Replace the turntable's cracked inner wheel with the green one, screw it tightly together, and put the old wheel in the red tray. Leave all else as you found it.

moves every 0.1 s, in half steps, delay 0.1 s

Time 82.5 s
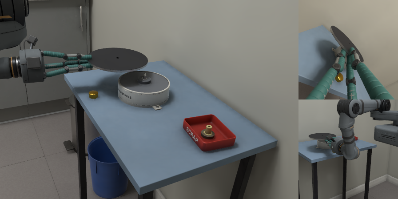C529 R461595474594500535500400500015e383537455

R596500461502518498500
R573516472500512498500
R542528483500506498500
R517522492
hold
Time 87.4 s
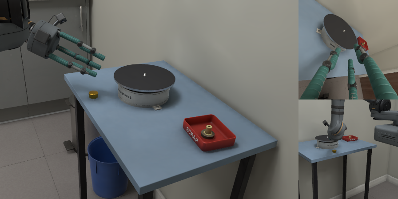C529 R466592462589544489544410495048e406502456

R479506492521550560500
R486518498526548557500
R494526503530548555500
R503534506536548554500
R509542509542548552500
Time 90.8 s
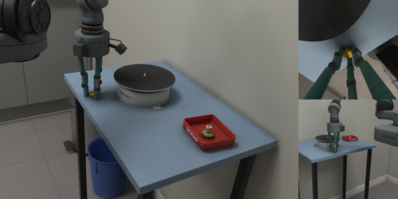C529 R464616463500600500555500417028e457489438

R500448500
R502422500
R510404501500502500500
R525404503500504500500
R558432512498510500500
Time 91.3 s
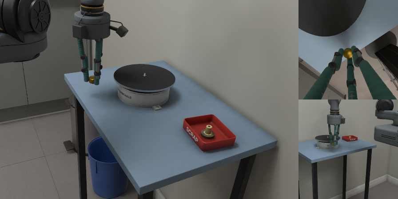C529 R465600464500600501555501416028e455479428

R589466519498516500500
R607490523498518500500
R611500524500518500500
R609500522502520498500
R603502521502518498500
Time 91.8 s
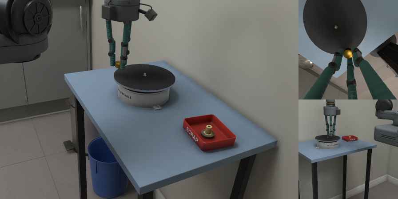C529 R487591468499600499543500410028e466482427

R576518516502512498500
R543532509502508498500
R517524506
hold
hold
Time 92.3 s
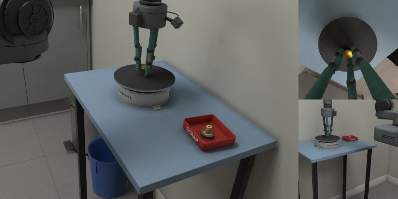C529 R504595472499600500533500406028e476491430

R500500498
R500502500
R500506500
R498508500
R498508500
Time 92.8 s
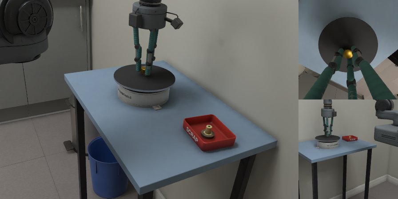C529 R504596472500600500533500406028e476491430

R500508500500508500500
R500504500500550500500
R500502500500594500500
R500502500500616500500
R500502500500620500500
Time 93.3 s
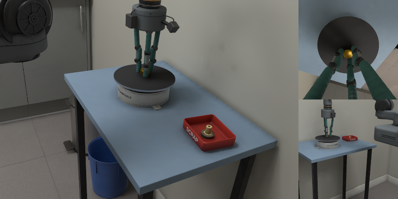C529 R504597472500600500498500400028e475491431

R500502500500620500500
R500502500500620500500
R500502500500620502500
R500502500500620502500
R500502500500620500500
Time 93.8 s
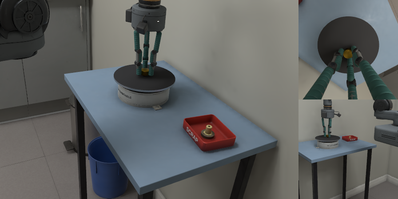C529 R504597472500600500415500448028e474490433

R500502500500620500500
R500502500500620502500
R500502500500620500500
R500502500500620500500
R500502500500620500500
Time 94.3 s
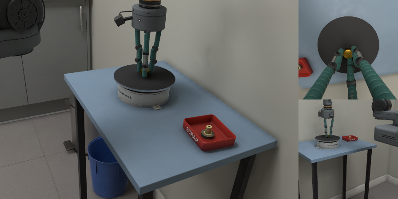C529 R504597472500600500422500563028e473490435

R500502500500620500500
R500502500500620500500
R500502500500620500500
R500502500500620500500
R500502500500620500500
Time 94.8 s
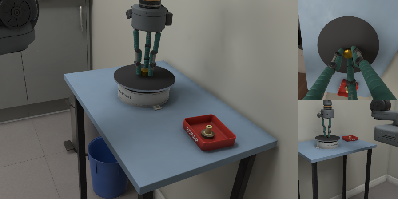C529 R504597472500600500523500597028e471490436

R500502500500620500500
R500502500500620500500
R500502500500622500500
R500502500500620500500
R500502500500620500500
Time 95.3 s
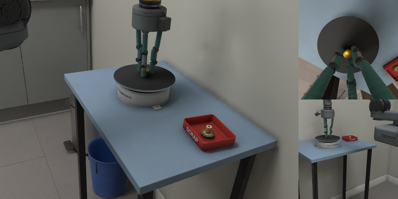C529 R504597472500600500598500521028e469491438

R500500500500620500500
R500500500500612500500
R500500500500570500500
R500500500500526500500
hold
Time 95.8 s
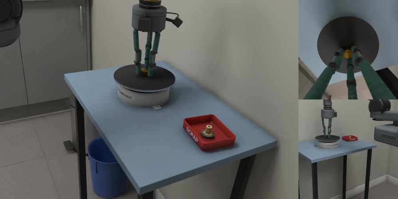C529 R504598472500600500573500431028e467492438

hold
R500500500500498500510
hold
hold
hold
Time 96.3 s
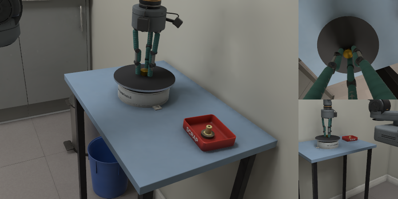C529 R504598472500600500572500430033e467492439

R500500500500492500500
R500500500500450500500
R500500500500406500500
R500502500500384500500
R500500500500380500500
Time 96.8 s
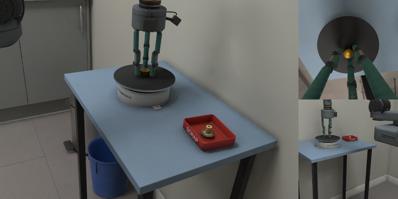C529 R504598472500600500592500460038e468492438

R500500500502380500500
R500500500502380500500
R502500500500380500500
R500500500500380500500
R500500500500380500500
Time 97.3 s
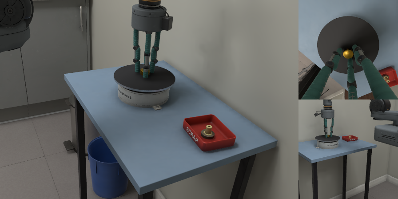C529 R504598472500600500576500565038e470490437

R500500500500380500500
R500500500500380500500
R500500500500380500500
R500500500500380502500
R500500500500382502500
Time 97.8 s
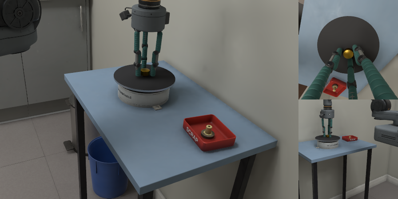C529 R504598472501600500474500596038e472490435

R500500500500382500500
R500500500500380500500
R500500500500378500500
R500500500500380500500
R500500500500380500500
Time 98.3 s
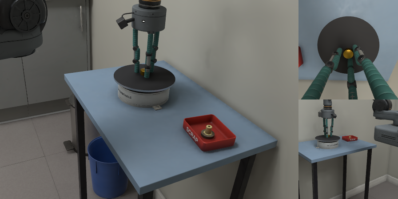C529 R504598472500600500404500529038e474490433

R500500500500380500500
R500500500500380500500
R500500500500388500483
R500500500500430500500
hold
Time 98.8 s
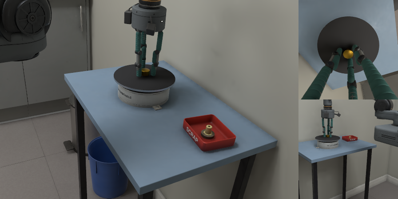C529 R504598472500600500439500421038e475491432

R500500500500496500500
hold
hold
R500500500500510500492
R500500500500550500500
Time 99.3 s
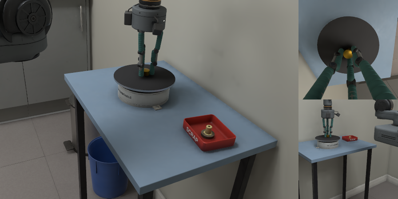C529 R504598472500600500449500414028e475491432

R500500500500594500500
R500500500500616500500e491496513
R500500500500620500500
R500500500500620500500
R500500500500620502500
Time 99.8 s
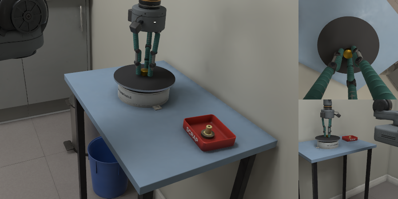C529 R504598472500600500402500478028e474490433

R500500500500620502500
R500500500500622500500
R500500500500620500500
R500500500500620500500
R500500500500620500500
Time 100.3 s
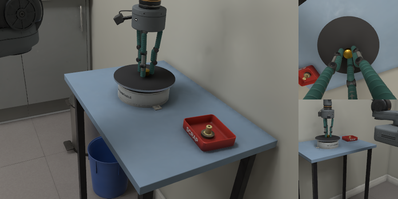C529 R504598472500600500438500579028e472490435

R500500500500620500500
R500500500500620500500
R500500500500620500500
R500500500500620500500
R500500500500620500500
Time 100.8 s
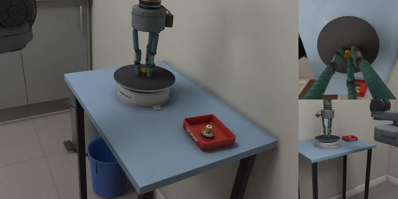C529 R504598472500600500544500590028e470490437

R500500500500620500500
R500500500500620500500
R500500500500620500500
R500500500500620500500
R500500500500622500500
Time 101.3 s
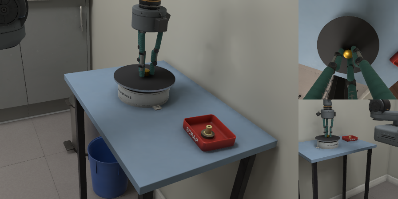C529 R504598472500600500600500500028e468491438

R500500500500612500500
R500500500500570500500
R500500500500526500500
hold
hold
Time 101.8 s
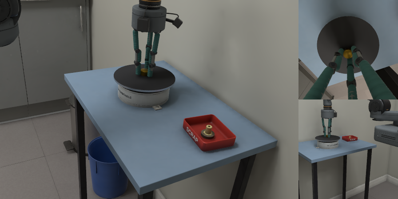C529 R504598472500600500571500430028e467493439

R500500500500500500510
hold
hold
hold
R500500500500490500500
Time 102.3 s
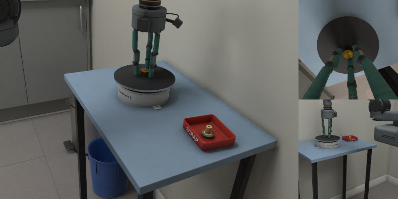C529 R504598472500600500571500430039e467493439

R500500500500450500500
R500500500500406500500
R500500500500384500500
R500502500500380500500
R500500500500380500500
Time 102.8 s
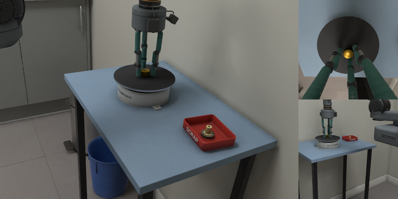C529 R504598472500600500598500481038e468492438

R500500500500380500500
R500500500500380500500
R500500500500380502500
R500500498500380502500
R502500498500380500500
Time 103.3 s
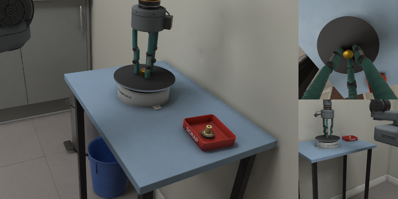C529 R504598472501600500568500573038e470491437

R500500500500380500500
R500500502500380502500
R500500500500380502500
R502500500500380500500
R500500500500380500500
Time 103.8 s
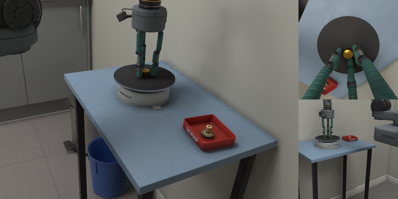C529 R504598472500600500464500593038e472490435

R500500500500380500500
R500500500500380502500
R500500500500378502500
R500500500500378500500
R498500500500380500500
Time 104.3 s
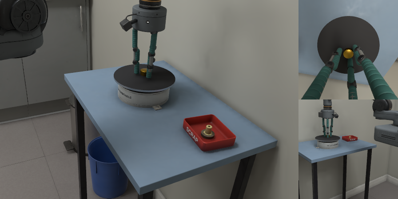C529 R504598472500600500400500508038e474491433

R500500500500380500500
R500500500500388500483
R500500500500430500500
R500500500
hold
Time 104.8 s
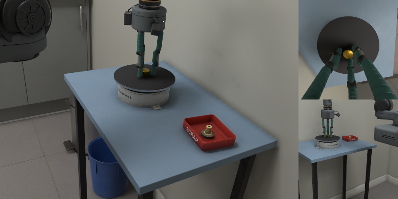C529 R504598472500600500447500415038e475491432

R500500500500500500500
hold
R500500500
hold
hold
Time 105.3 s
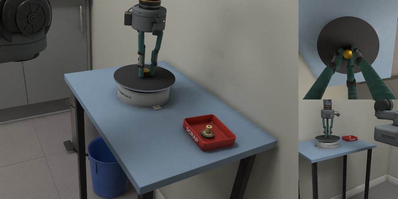C529 R504598472500600500448500414029e475491432

R500500500500500500492
R500500500500508500500
R500500500500550500500
R500500500500596500500
R500500500500616500500
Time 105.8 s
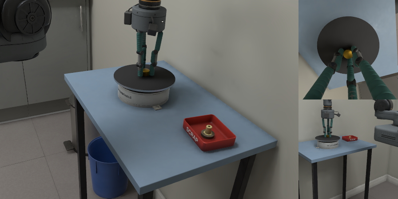C529 R504598472500600500436500423028e475491432

R500500500500618500500
R500500500500620500500
R500500500500620500500
R500500500500620500500
R500500500500620500500
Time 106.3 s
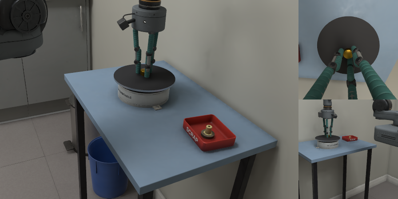C529 R504598472500600500406500533028e474491434

R500500500500622500500
R500500500500622500500e489498509
R500500500500620500500
R500500500500620500500
R500500500500620500500
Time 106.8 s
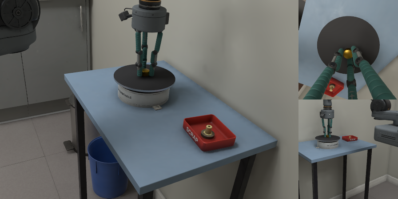C529 R504598472500600500478500598028e472490436

R500500500500620500500
R500500500500620500500
R500500500500620500500
R500500500500620500500
R500500500500620500500
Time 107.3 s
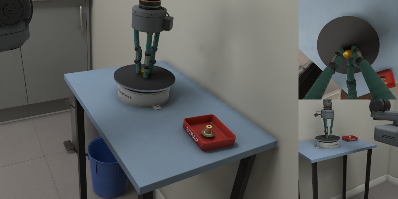C529 R504598472500600500585500553028e470491437

R500500500500620500500
R500500500500620500500
R500500500500620500500
R500500500500612500500
R500500500500572500500
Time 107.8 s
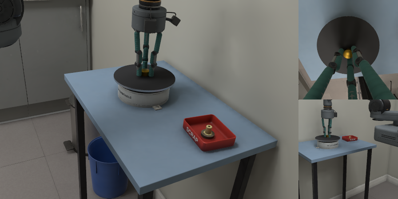C529 R504598472500600500585500447028e467492438

hold
hold
hold
R500500500500500500510
hold
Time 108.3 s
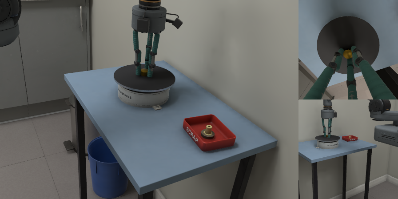C529 R504598472500600500572500430028e467493439

hold
hold
R500500500500472500500
R500500500500426500500
R500500500500392500500
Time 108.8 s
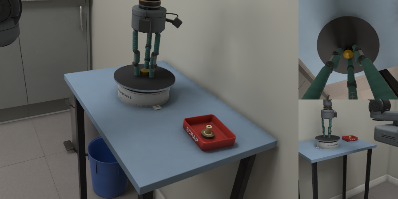C529 R504598472500600500581500442038e467492439

R500500498500380500500
R500500500500380500500
R500500500500380500500
R500500500500380500500
R500500500500380500500
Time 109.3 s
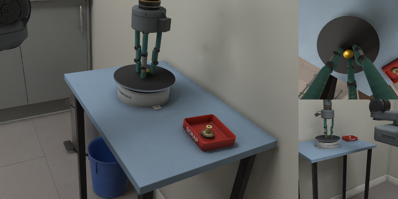C529 R504598472500600500588500547038e469491438

R500500500500380500500
R500500500500380502500
R500500500500380502500
R502500500500380500500
R500500500500380500500
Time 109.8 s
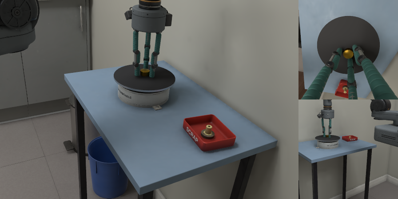C529 R504598472500600500496500600038e471490436

R500500500500380500500
R500500500500380502500
R500500500500380502500
R500500500500380500500
R500500500500380500500
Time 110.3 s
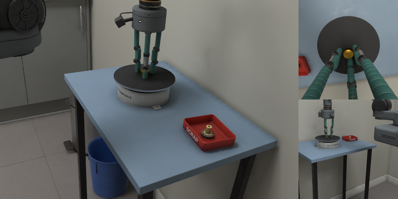C529 R504598472500600500408500540038e473490434

R500498500500380500500
R500500500500380500500
R500500500500380500500
R500500500500380500500
R500500500500408500483
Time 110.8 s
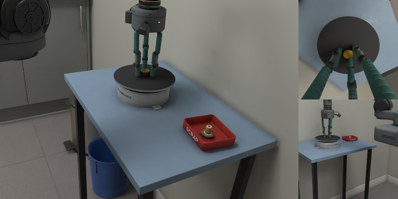C529 R504598472500600500418500443038e475491433

R500500500500456500500
R500500500500488500500
hold
hold
hold
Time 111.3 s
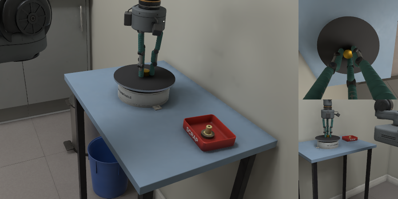C529 R504598472500600500449500414029e475491432

R500500500500502500492
hold
R500500500500526500500
R500500500500574500500
R500500500500608500500
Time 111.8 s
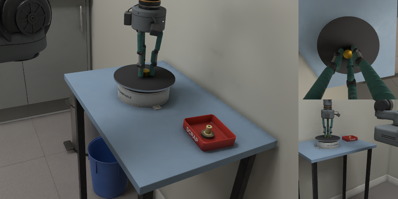C529 R504598472500600500436500423028e475491432

R500500500500618502500
R500500500500620502500
R500500500500620500500
R500500500500620500500
R500500500500620500500
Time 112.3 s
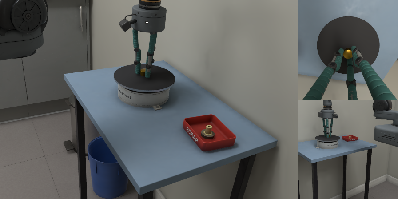C529 R504598472500600500401500512028e474491434

R500500500500622500500
R500500500500622500500
R500500500500620500500e487498509
R500500500500620500500
R500500500500620500500
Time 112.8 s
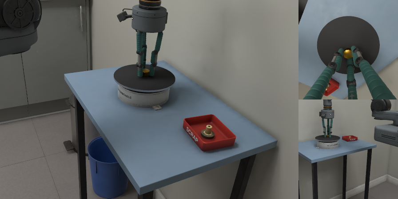C529 R504598472500600500479500598028e472490436

R500500500500620500500
R500500500500620500500
R500500500500620500500
R500500500500620500500
R500500500500620500500
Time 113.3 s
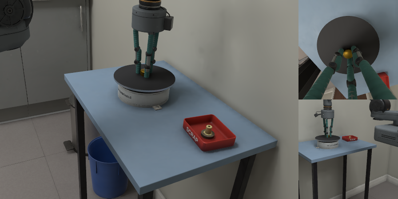C529 R504598472500600500571500570028e470491437

R500500500500620500500
R500500500500620500500
R500500500500620500500
R500500500500620500500
R500500500500594500500
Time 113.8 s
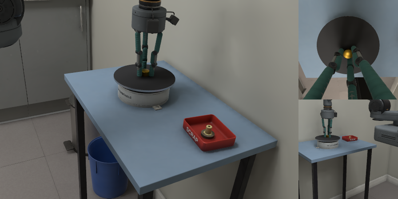C529 R504598472500600500594500466028e468492438

R500500500500546500500
hold
hold
R500500500500500500510
hold
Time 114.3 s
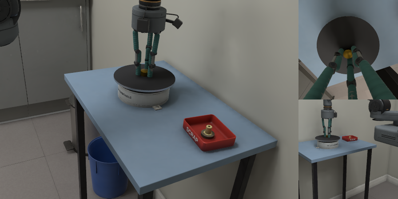C529 R504598472500600500571500430028e467493439

hold
hold
R500500500500492500500
R500500500500450500500
R500500500500408500500
